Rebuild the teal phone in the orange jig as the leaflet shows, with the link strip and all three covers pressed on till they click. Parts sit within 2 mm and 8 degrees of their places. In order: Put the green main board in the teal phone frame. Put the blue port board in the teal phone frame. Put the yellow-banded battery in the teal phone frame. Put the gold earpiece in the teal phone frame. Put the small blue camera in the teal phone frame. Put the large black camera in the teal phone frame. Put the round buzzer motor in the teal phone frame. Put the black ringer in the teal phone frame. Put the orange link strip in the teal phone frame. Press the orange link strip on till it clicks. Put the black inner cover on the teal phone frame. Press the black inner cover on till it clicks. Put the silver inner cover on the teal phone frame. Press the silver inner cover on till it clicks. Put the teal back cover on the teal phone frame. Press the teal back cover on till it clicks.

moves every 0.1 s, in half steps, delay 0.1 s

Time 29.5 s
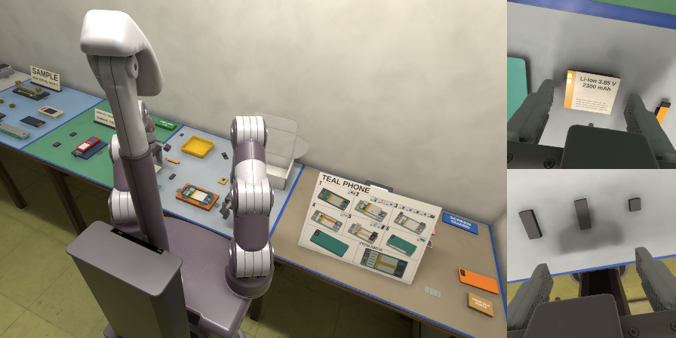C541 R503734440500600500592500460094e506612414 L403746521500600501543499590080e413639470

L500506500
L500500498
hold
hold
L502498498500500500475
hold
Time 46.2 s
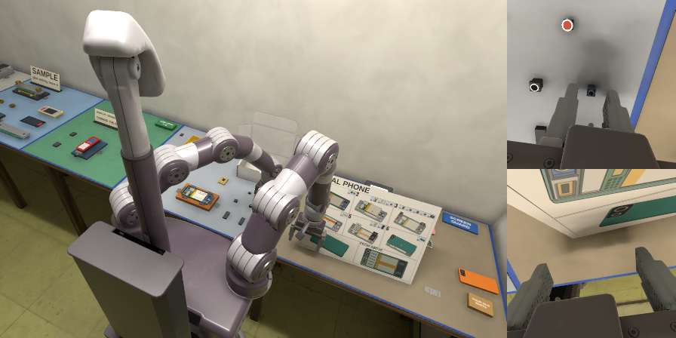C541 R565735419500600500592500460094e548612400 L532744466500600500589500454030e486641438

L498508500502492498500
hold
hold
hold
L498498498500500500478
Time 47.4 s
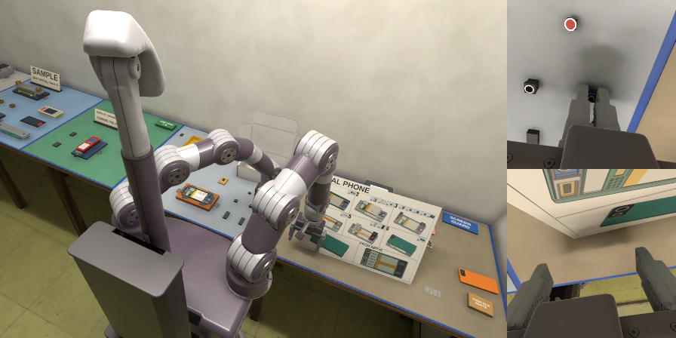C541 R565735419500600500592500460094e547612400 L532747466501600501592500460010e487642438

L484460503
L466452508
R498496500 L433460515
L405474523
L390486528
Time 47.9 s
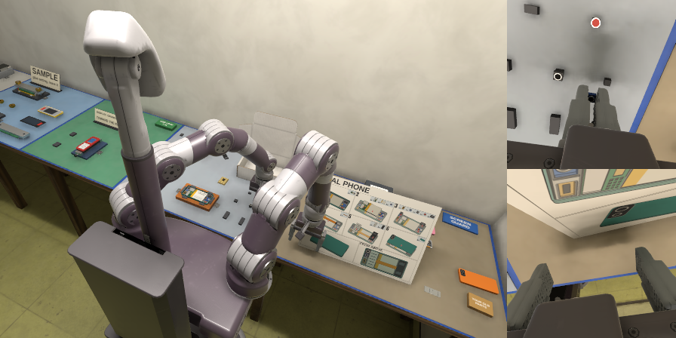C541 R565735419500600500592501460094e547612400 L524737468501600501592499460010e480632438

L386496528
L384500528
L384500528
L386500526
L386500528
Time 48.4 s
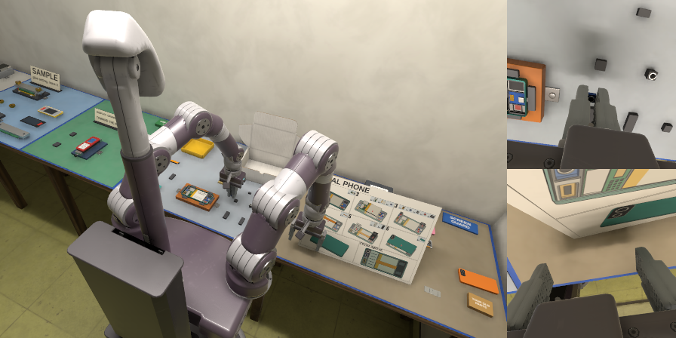C541 R565735419500600500592500460094e547612400 L494736476502600501592499460010e464622443

L384500528
L386500528
L390500528
L394502527
L411508521
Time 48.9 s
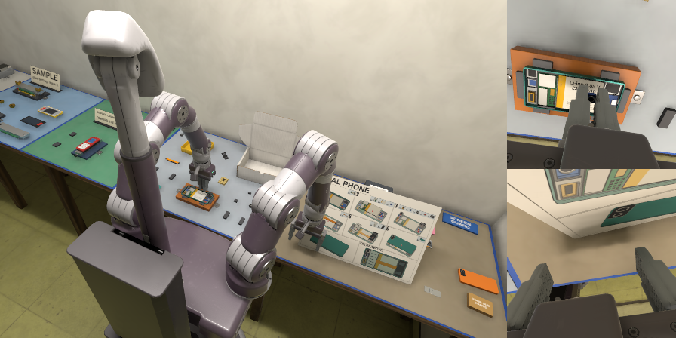C541 R565735419500600500592500460094e547612400 L463736484502600501592499460010e447619449

L433510515
L459512510
L482514505500500502500
hold
L498502500
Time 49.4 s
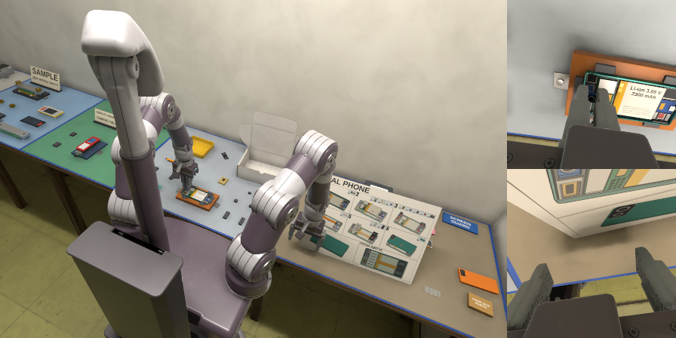C541 R565734419500600500592500460094e547612400 L447739488501600501592499460010e438620453

L498498498
L498498498
L498500498
L498508498
L498516498
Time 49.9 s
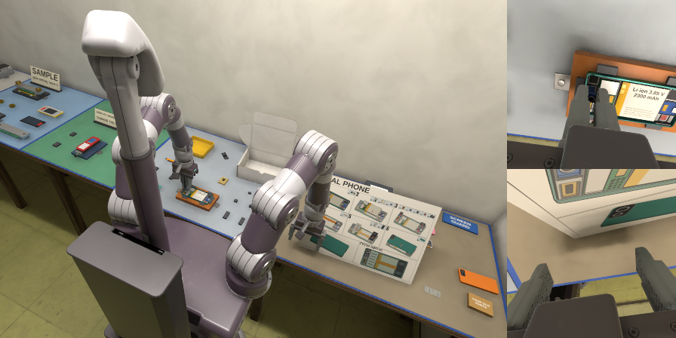C541 R565734419500600500592500460094e547612400 L447739488500600501592500460010e438621454

L500514500
L500506500
hold
L498500496
hold
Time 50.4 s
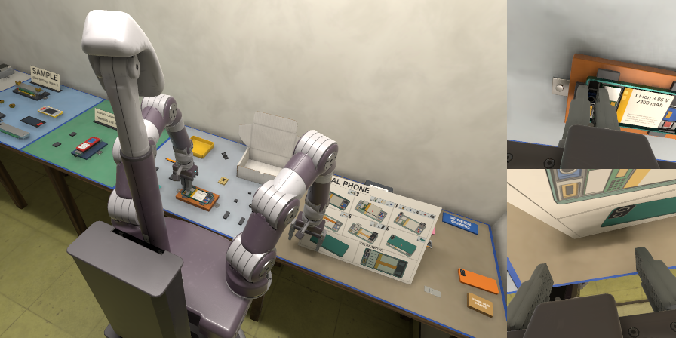C541 R565735419500600500592500460094e547612400 L447742489500600501592500460010e439623455

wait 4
L500498498
hold
hold
L500498498500500500505
hold
hold
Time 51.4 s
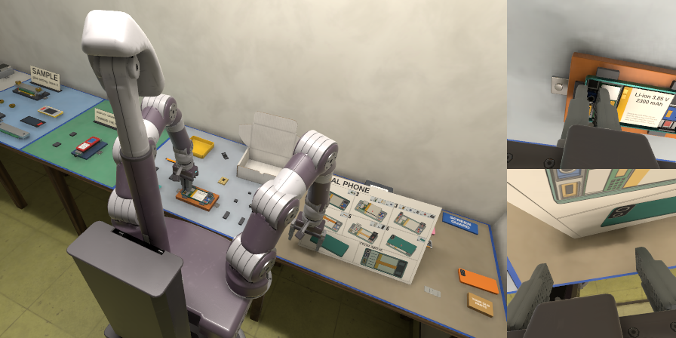C541 R565734419500600500592500460094e547612400 L447742488500600501592500460015e439623455

hold
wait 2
L498488500
L504476498500500500504
L526470491
L555472485500500500504
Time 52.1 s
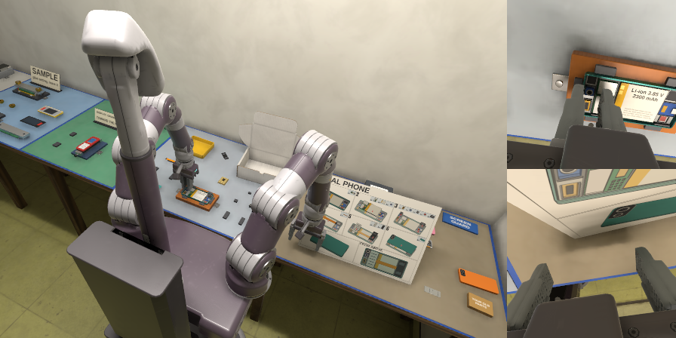C541 R565734419500600500592500460094e547612400 L448739488500600501592500460019e439621454

L585480478
L610492474500498500503
L622496470
L626498468500500498504
L626498470
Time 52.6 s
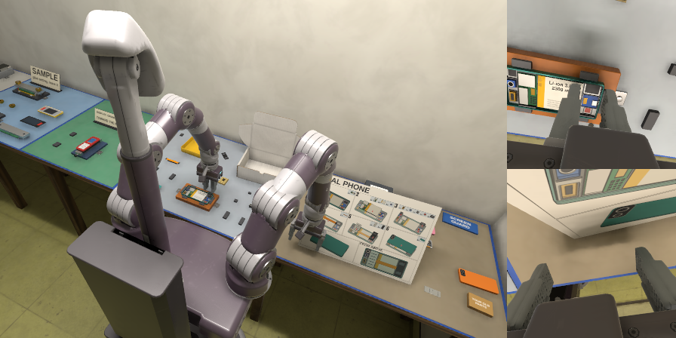C541 R565735419500600500592500460094e547612400 L476736482499600501592501461030e453620448

L624500470500498498503
L622500470
L616502472
L593510477
L569518482
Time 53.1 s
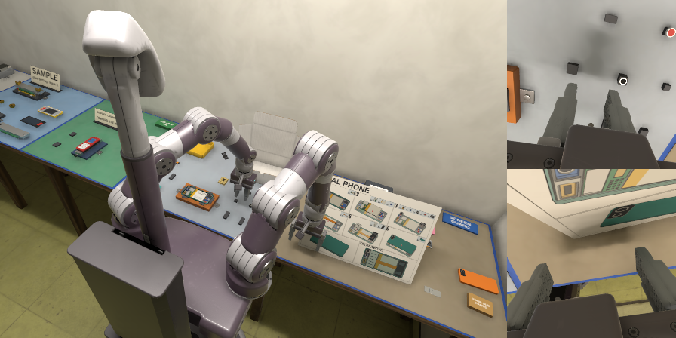C541 R565735419500600500592500460094e547612400 L509736474499600501592501461033e472626442

L541520490
L516518497
L502510498
hold
hold
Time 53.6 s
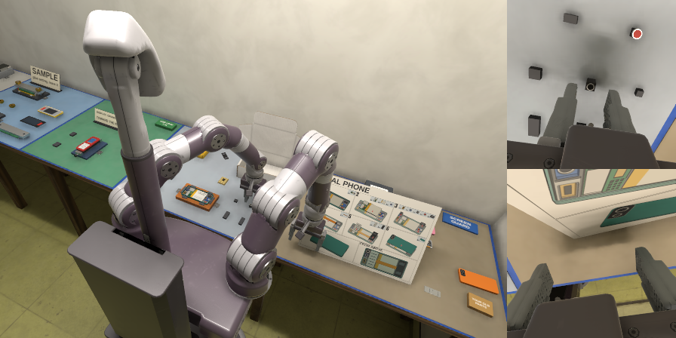C541 R565735419500600500592500460094e547612400 L517741472500600501592500461033e478633441

hold
hold
hold
L496498502
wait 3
L498508500
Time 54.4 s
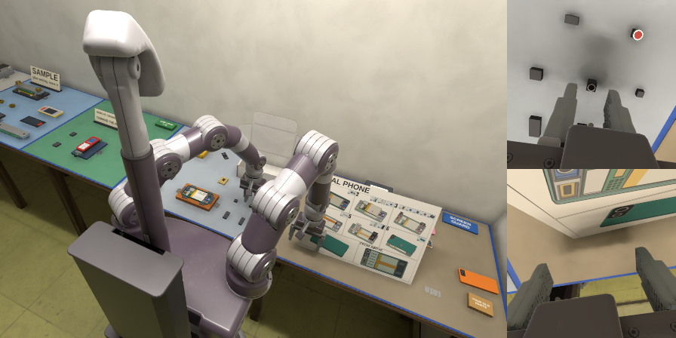C541 R565735419500600500592500460094e547612400 L517741472500600501592500461033e478633441

L498518500
L498522500500502500500
L498522500
L498514500500502498500
L498508500
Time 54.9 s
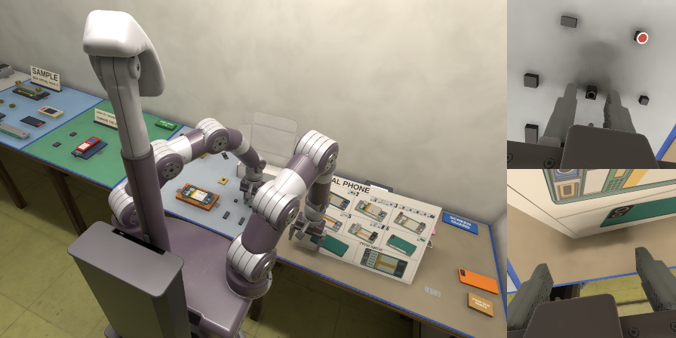C541 R565735419500600500592500460094e547612400 L517746472500600501592500461033e479636442

hold
hold
L498498500500500500477
hold
hold
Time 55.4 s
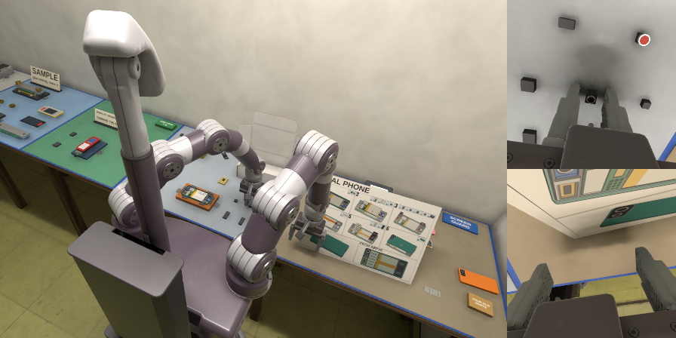C541 R565735419500600500592500460094e547612400 L517747472501600501592500460012e479637443

hold
hold
L498498498
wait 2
L496488500
L494476500
L486462501
L470454506
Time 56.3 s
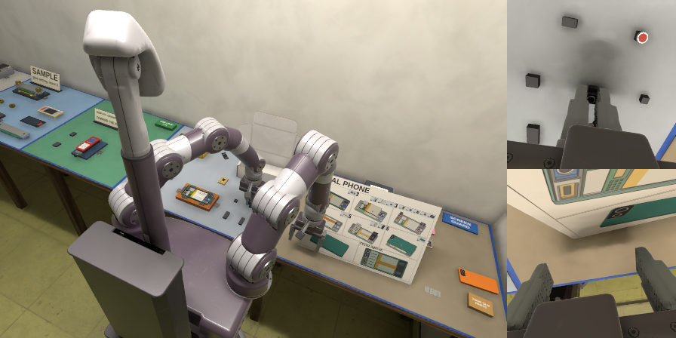C541 R565735419500600500592500460094e547612400 L516743472501600501592500460012e479635442

L437460515
L411472523
L396486529
L392496528
L390500528
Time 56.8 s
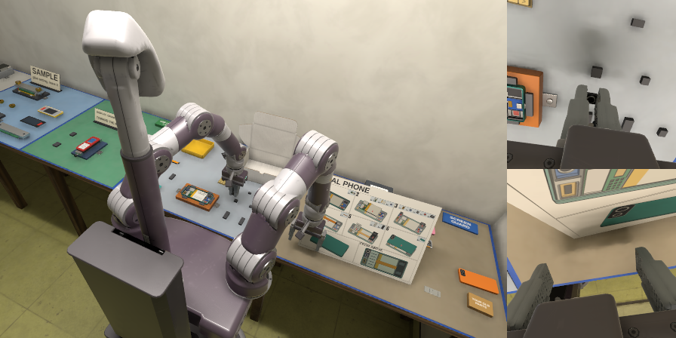C541 R565735419500600500592500460094e547612400 L495736478501600501592499460012e467624444

L390500528
L390500528
L392498528
L394500527
L400504527
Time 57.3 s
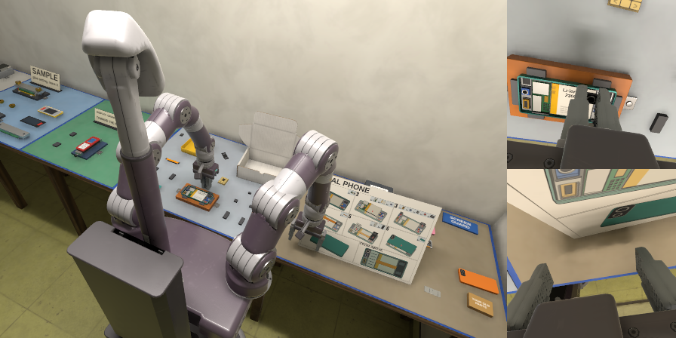C541 R565735419500600500592500460094e547612400 L466736487501600501592499460012e450620450

L417508522
L435510517
L461514510
L482514503
L494508500
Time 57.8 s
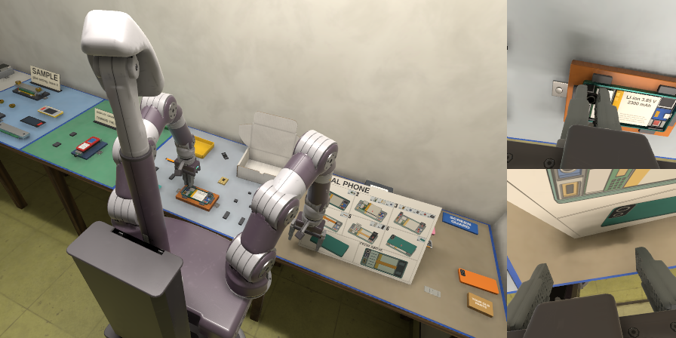C541 R565734419500600500592500460094e547612400 L449739491501600501592499460012e439621454

hold
hold
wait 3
L500500498
hold
L500498498
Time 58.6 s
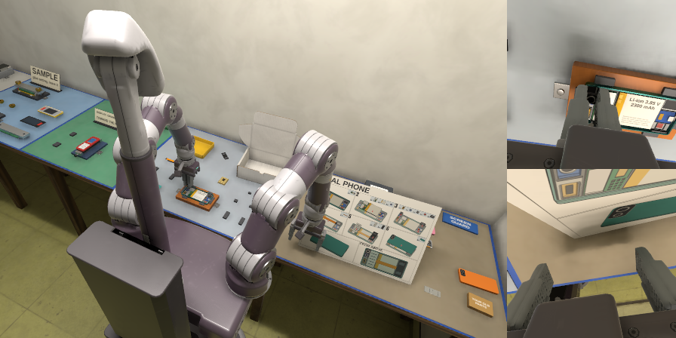C541 R565734419500600500592500460094e547612400 L448739491500600501592500460012e439622455

hold
hold
L500506498
L500514498
L500512500
L500506500
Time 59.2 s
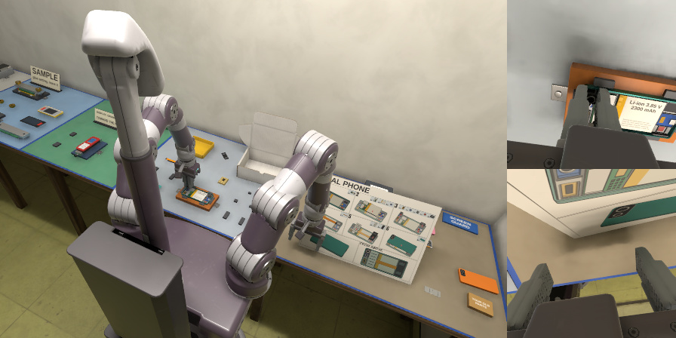C541 R565734419500600500592500460094e547612400 L449742491500600501592500460012e440623456

hold
hold
hold
L498500500
L498502500
hold
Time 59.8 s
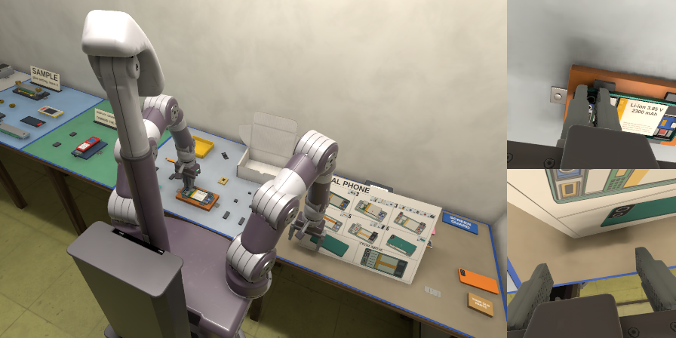C541 R565734419500600500592500460094e547612400 L449742492500600501592500460012e440624456

hold
L498500498500500500504
hold
hold
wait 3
R490500503 L498492498500500500503
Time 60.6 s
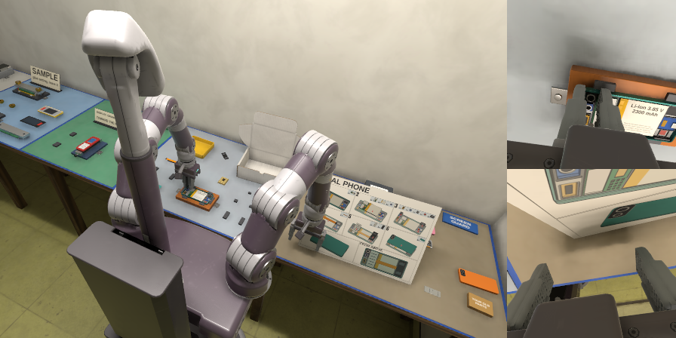C541 R565735419500600500592500460094e547612400 L449742492500600501592500460016e440624456

R478500509500500500489 L498482498500500500510
R459500518 L490472499
R441500527500500500481 L476466499500500500507
R422500540 L452470498
R409500551502500500490 L436482497498500500507
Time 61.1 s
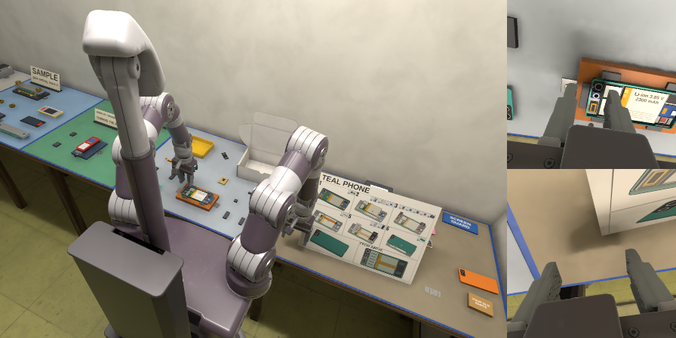C541 R554735425500600500592500460073e542612404 L445736491500600501592500460033e437620454

R408500567 L438492497
R420502582502500502490 L450496497
R441502595 L466498498
R460500606502500502490 L482498497
R476498613 L494498498
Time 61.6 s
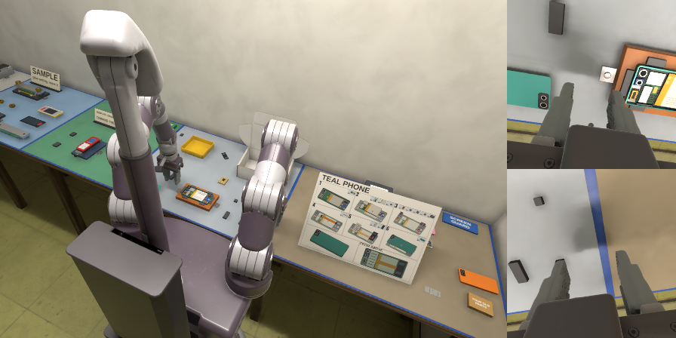C541 R534736447501600500592499460043e527615415 L431735491501600500592499460040e429618453

R486498615502500502491
R490498614 L500498498
R491502606
R493508588
R495512566
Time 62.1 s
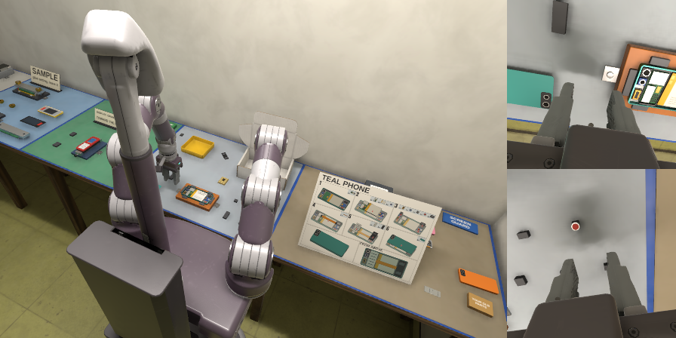C541 R530736477500600499592500460034e523627428 L431735491500600500592500460040e429618453

R498516538
R501516516502500500497
R502508504
hold
hold
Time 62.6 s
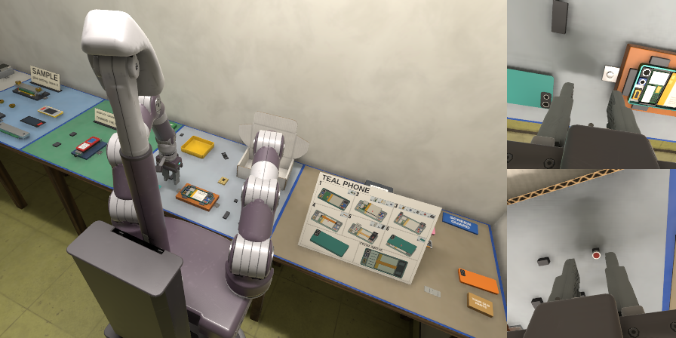C541 R530740485500600500592500460031e522636433 L431735491500600500592500460040e429618453

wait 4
R504498496 L502498496
hold
hold
hold
R504508496
